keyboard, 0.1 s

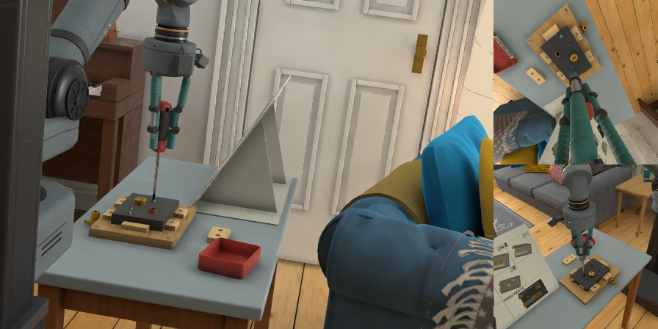R -128 363 1571, -1 100 0, -100 -1 -2, 28. Camera 529, 3 24 97, 99 -12 0

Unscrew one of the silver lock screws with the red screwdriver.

> q13 x28
